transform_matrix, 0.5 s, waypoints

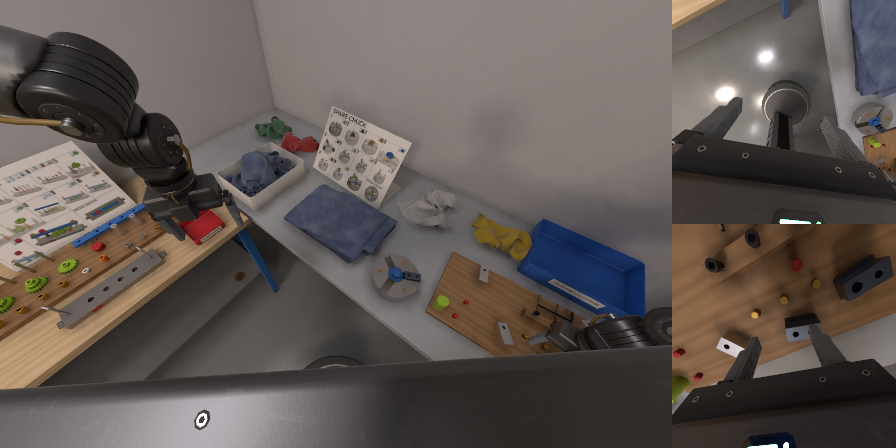R 177 -580 72, 1 -1 -100, -78 -62 0, 68. L 424 252 369, 0 0 -100, 25 -97 0, 110. Base. Camera 126 -4 761, 60 -3 -80, -6 -100 0
right matrix: 0.621 -0.784 0.009 0.177 -0.784 -0.621 -0.005 -0.580 0.009 -0.004 -1.000 0.072; gripper: 0.068
left matrix: 0.969 0.249 0.000 0.424 0.249 -0.969 -0.004 0.252 -0.001 0.004 -1.000 0.369; gripper: 0.110
base: 0.000 0.000 0.000

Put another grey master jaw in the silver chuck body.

right matrix: 0.591 -0.806 0.008 0.142 -0.806 -0.591 -0.006 -0.587 0.009 -0.003 -1.000 0.073
left matrix: 0.973 0.231 0.000 0.429 0.231 -0.973 -0.003 0.241 -0.001 0.003 -1.000 0.369
base: 0.009 0.000 0.020
